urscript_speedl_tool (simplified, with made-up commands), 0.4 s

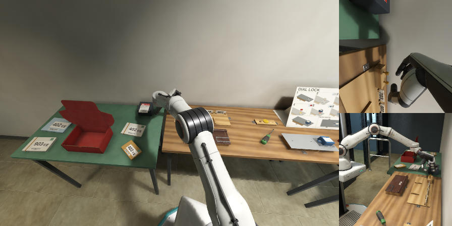R 93 654 779, 77 62 16, -24 5 97, 18, tips 24 39 154, 24 95 157, 9 62 105, -14 57 94, -30 56 85. Base. Camera 741, 0 69 72, 100 0 0

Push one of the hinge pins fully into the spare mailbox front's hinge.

speedl(in_tool([0.017, 0.037, 0.011, -0.09, -0.07, 0.05]), a=5)
rq_move(221)
set_thumb([0.000, 0.000, 0.000])
set_index([0.000, 0.000, 0.000])
set_middle([0.000, 0.000, 0.000])
set_ring([0.000, 0.000, 0.000])
set_little([0.000, 0.000, 0.000])
set_base([0.000, 0.000, 0.000])
